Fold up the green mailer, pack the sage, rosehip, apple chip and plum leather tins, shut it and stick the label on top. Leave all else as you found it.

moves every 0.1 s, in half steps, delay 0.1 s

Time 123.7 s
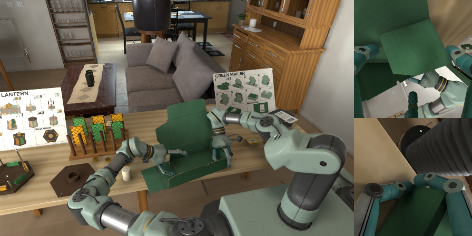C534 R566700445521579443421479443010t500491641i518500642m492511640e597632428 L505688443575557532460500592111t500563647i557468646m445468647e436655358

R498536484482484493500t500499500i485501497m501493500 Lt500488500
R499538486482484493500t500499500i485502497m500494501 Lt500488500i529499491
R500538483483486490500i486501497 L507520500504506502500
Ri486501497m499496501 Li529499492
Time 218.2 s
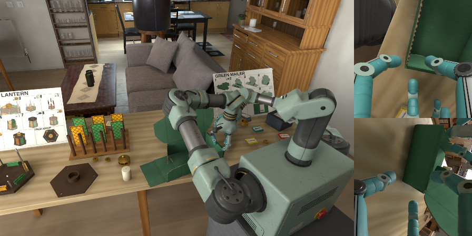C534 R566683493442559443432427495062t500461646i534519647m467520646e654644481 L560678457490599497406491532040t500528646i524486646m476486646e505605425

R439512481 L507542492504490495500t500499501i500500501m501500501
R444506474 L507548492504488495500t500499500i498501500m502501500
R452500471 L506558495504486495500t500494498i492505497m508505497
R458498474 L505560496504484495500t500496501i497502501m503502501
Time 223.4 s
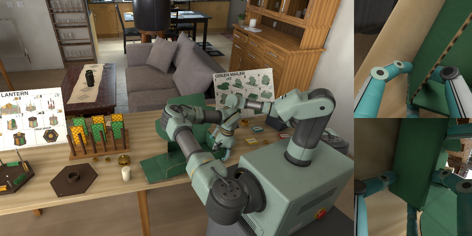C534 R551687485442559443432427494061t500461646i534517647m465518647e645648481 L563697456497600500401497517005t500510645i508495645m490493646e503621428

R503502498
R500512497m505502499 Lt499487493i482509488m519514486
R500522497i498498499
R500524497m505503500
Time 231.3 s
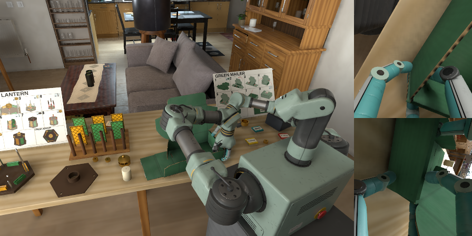C534 R553685487438559449431427500057t500461646i531513645m468521647e651648481 L562697456497600499401497517005t500510646i508495646m490493646e503621428

Rt500497500i504506501m499500499 Lt499490495i487504493m514512490
R500500503t500495500i505505500m497501499 Lt500497499i495501498m505505497
R500502510m496501499 Lt500501500i501500500m499500500
R510504520m496501499 Lt500502500i502499500m498499500
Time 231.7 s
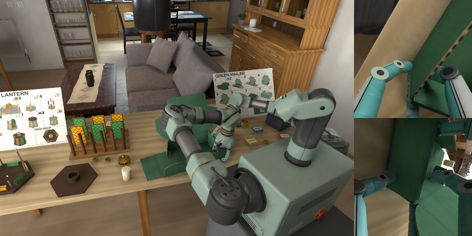C534 R553685487438559448431427500065t500459646i535520647m466522646e650648481 L562697456497600500401497517005t500511646i508495646m490493646e502621428

R523502525t500501500i499500500m499499500 Lt500503500i502498500m497499500
R554502533i499499500 Lt500504499i503497499m497498499
R578498535503500500500t500503500i497498500m502498501 L500492497i504497500m497499500
R592490527513496501500t500504500i495497500m505497500 L496460498500508500500t500511500i511494500m490495500
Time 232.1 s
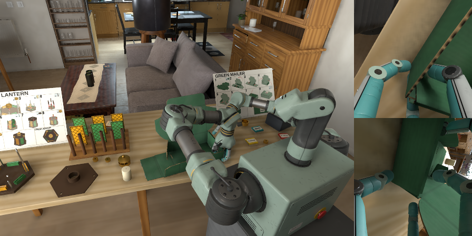C534 R558686492438559448431427500068t500458646i536521646m464521646e654647480 L562697456497600499401497516014t500515646i511493646m486491646e503621428

R590480511528488502500t500503500i498498500m502498500 L493424498500516500500t500505501i506497501m496498501
R576470492552478504500t500503499i496498499m504498499 L486394498500518500500t500511501i511494501m491495501
R562464477571470505500t500509499i490494498m510494498 L482388496502512499500t500504500i505497500m497498500
R551460465581464505500t500501500i498499500m501499500 L461404494504508495500t500509500i508495500m492496500
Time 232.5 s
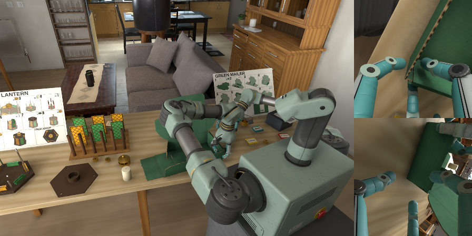C534 R573683494440567456433428481059t500462646i532518646m468519646e667641477 L561685456496600500403497524034t500525647i521488647m478487647e501611425

R543460461584462506500t500505499i493496499m506496499 L440428492506508488500t500503500i503498500m497499500
R530462463581458503500t500500501i501501501m499501501 L415454488509510481500t500507500i506496500m493497500
R515466467579456499500t500504500i496498500m504498500 L399468487511512477500t500503500i503498500m497498500
R502470472576450492500t500501501i501501501m499501501 L392478485512512476500t500507500i506497500m494496500
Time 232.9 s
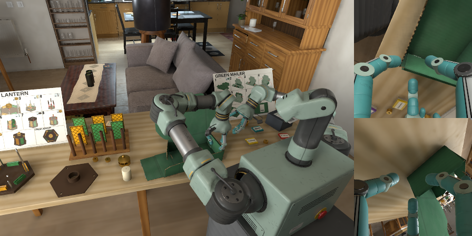C534 R581678489446582480445448435048t500467646i527516646m472516646e677634473 L551673455504600504404503529047t500532647i527484647m473484647e486607415

R493474473573446488500t500503499i495497499m505497499 L389480484514512475500t500503500i503498500m497498500
R488478477573444484500t500501501i501500501m500500501 L391480483514512475500t500506500i506497500m494497500
R483478477573444484500t500504499i495497499m505497499 L391482483514514475500t500503500i503498500m497498500
R481480477573444484500t500501501i501500501m500500501 L394486484515516477500t500506500i505497500m495497500
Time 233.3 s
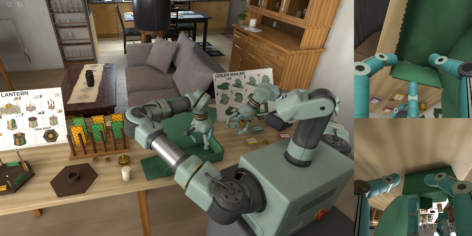C534 R580674486453589500465481408043t500469646i525514646m475515646e676629474 L535670454517598510407513535057t500537647i532481647m468482647e471611402

R476482478571444482500t500504499i495497499m505497499 L395494482517518475500t500503500
R466486478568444478500t500501501i500500501m500500501 L400500482521520475500t500505500i505497500m495497500
R455490479566446472500t500504499i495497499m504497499e413440524 L403508479524522472500
R440494479566448464500t500502501i500500501m500500501e380430526 L405512478526524471500t500506500i505497500m495497500
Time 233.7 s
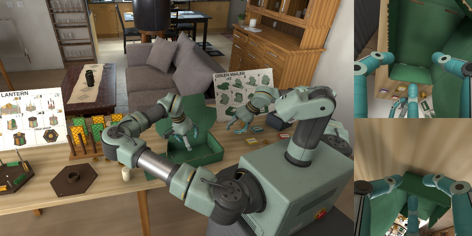C534 R576672483459588523498524403037t500472646i522513646m478513646e670622477 L517669451533593516414522546068t500542647i537479647m463479647e457618384

R430500482564450458500t500504499i495497499m505497499 L405514478526526471500t500504500i503498500m497498500
R421504484563450454500t500502501i500500501m501500501 L406512480526526471500t500505500i505497500m495497500
R419506485563450454500t500503499i496498499m504498499 L407514481527526473500
R421506484563450454500t500508497i490494496m509495496 L411514483529526472500t500505500i505497500m495497500
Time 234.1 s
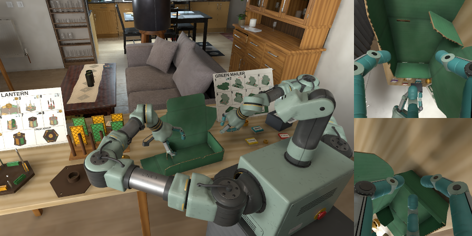C534 R565672481469584545535554423030t500476646i520511646m480511646e647610481 L501671448551583523427528562079t500548647i541476647m459476647e450628368

R427506484560454456500t500502499i497499499m502499499 L421516486527526473500
R450504489542468469500t500506498i493496497m507496497 L442522495525526477500t500505500i505498500m495498500
Rt500498501i502501501m498501501 L466526508520524483500t500504500
R497498500t500503500i496498499m504498499 L493532520518522487500t500505500i505498500m495498500
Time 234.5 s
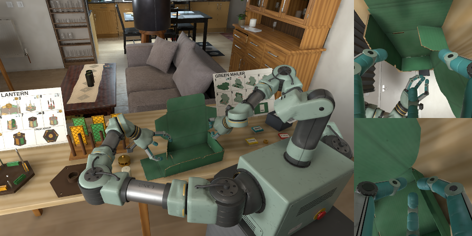C534 R551673479475571565568561460017t500482644i513508644m486508644e618599476 L486674446569567526444528578092t500554647i547473647m453473647e449636361

Rt500496502i506504503m494503503 L508534528516520491500t500504500i503498500m497498500
L515538531514518492500t500505500i504497500m496497500
L516538533514518492500
R500498497 L518538531512518493500t500505500i504497500m496497500
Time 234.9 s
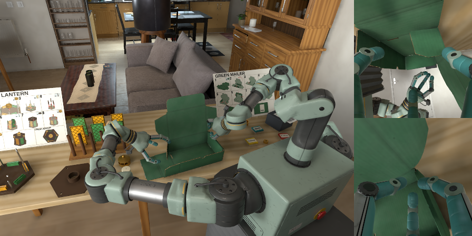C534 R552673480475571566569561461023t500479646i516510646m483510646e618599476 L487680450575561523454524586101t500559647i551471647m449471647e450640366

L517534530512516493500t500503500
L514522519
hold
hold
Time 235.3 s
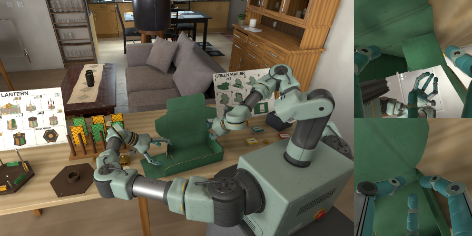C534 R551673480475571566569561461027t500478646i519511647m481511646e618599476 L489686456580556520464520591109t500563647i554468647m446468647e453645374

L502496499500500500500
hold
hold
hold
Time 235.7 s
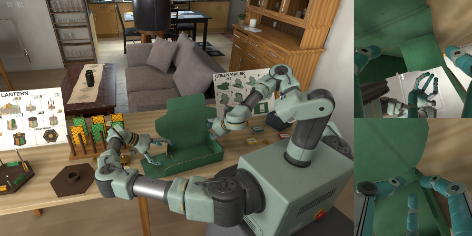C534 R551673479475571566569561461027t500478646i519511647m481511646e618599476 L489686456580556520464519591110t500563647i554468647m446468647e453645375

hold
R504498499 L504496499
R506498501 L506496501
hold
R504498502
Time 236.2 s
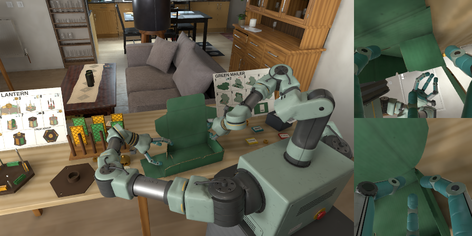C534 R552673480475571566569561461027t500478646i519511647m481511646e618599476 L489686456580556520464520591110t500563647i554468647m446468647e453645375

hold
hold
hold
R501522502
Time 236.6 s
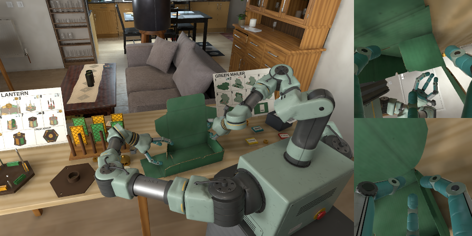C534 R552673480475571566569561461027t500478646i519511647m481511646e618599476 L489686456580556520464519591110t500563647i554468647m446468647e454645375

R502546506
R502566509
R500568510i499499500m501500500e479542508
R500566507i500499500e466524498
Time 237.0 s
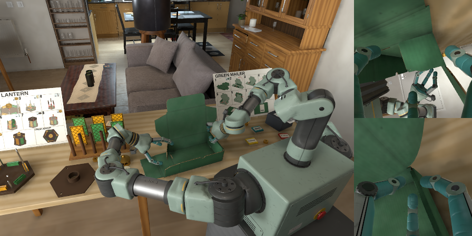C534 R552681481475571566569561460028t500478646i519511647m481511646e617604478 L489686456580556520464519591110t500563647i554468647m446468647e454645375

R501564504e455502489
R501556502e451494484
R503546500e455490483
R503526500i500501500e472494488
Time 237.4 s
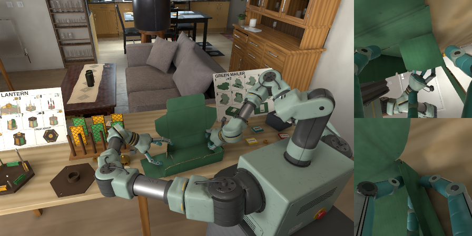C534 R551692482475571566569561461027t500478646i518510647m482511646e610606476 L489686456580556520464519591110t500563647i554468647m446468647e454645375

hold
hold
R504498499
hold
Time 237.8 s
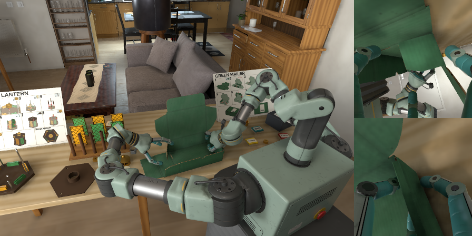C534 R551694482475571566569561461027t500478646i518511647m482511646e606604475 L489686456580556520464520591110t500563647i554468647m446468647e454645375

hold
hold
R496500495507500502500i500499500e455472473 L515478469518502507500
R498500497511500505500t500503499i495497498m504498498e416442440 L528460440535502514500
R499500498512500503500t500500501i500499500m499500500e402436428 L540430429538500514500
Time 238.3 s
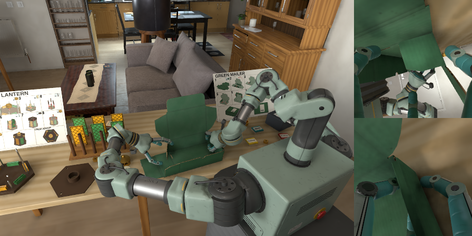C534 R551695483474571566568562461027t500478646i518511647m482511646e605604474 L490686456580556520464518592110t500563647i554468647m446468647e453645374

R502502499510502503500t500504499i494497498m506497498e425460441 L543408441
R501506502t500508497i489494495m512494495 L563408464
Rt500512494i485492492m516492492 L586430479
Rt500498502i503502502m498502502 L610460484e499482506
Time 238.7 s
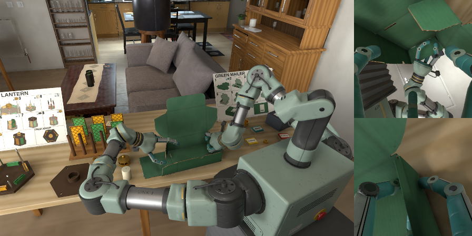C534 R551695482473566570567565464018t500483645i514508645m485508645e592595464 L496673445576557530463500593110t500563647i554468647m446468647e448641358

Rt500494503i506504503m493506504 L621480483500502500500e502490516
Rt500493503i506505503m492507504 L624498486e505502526
Ri503502501m495506502 L623512492
Rt500499500m499502501 L607528504
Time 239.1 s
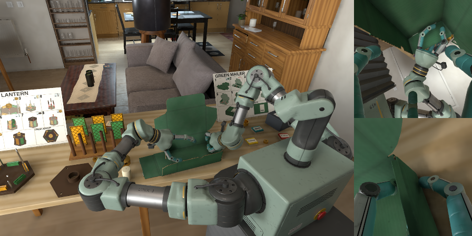C534 R551695483474566570567565464024t500480647i517510647m483510647e592595464 L516668443576557530464500593110t500563647i554468647m446468647e448639359

Rt500502500i498499500m502499500 L587542513
Rt500506500i495497500m505496500 L553538515
Rm506496499 L527522510
Rt500506500i495497500m506496499 L510506503
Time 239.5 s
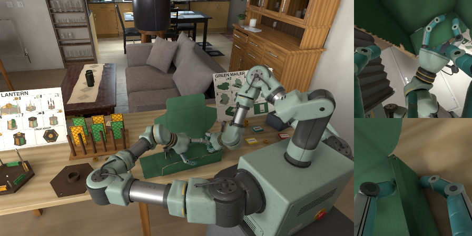C534 R551695483474567570567565464023t500481647i516510647m483511647e592595464 L531674444577557529464500593110t500563647i554468647m446468647e451643367

Rt500501499i495497499m506496499
Ri499499499m506497499
Rm506497499
Rm506497499
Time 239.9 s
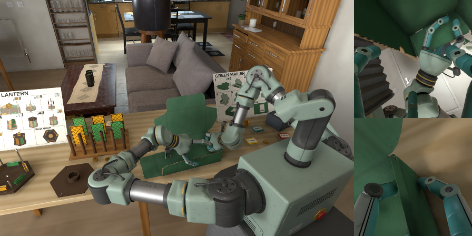C534 R551695482473567570567565464014t500484646i514508647m488506647e592595464 L532675445577557530464500593110t500563647i554468647m446468647e451643367

Rm506497499
Rm507497499
hold
Rt500505498i492496496m510496494
Rt500509496i486492492m515493490
Rt500511494i482490489m518492487
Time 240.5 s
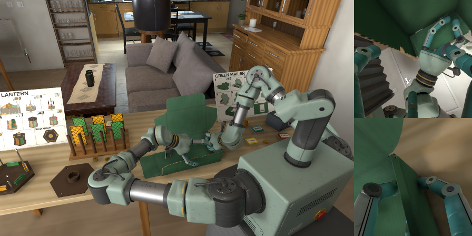C534 R551695482473567569567565464011t500485646i514508647m491503648e592595464 L532675445577557530464500593110t500563647i554468647m446468647e451643367

Rt500509496i483490490m516495490
Ri483490490
hold
Rt500508496
Rm515497492
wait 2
R502504499
R502508499
R502512499502500499500i482489489m516498492
R500514500
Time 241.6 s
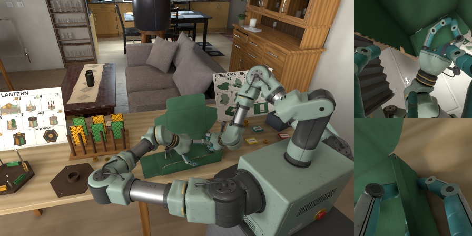C534 R551696483473567570567565464005t500489645i513507646m494500645e592595464 L532675445577557530464500593110t500563647i554468647m446468647e451643367

Ri482491490m515499492
hold
Ri482492490m515495490
hold
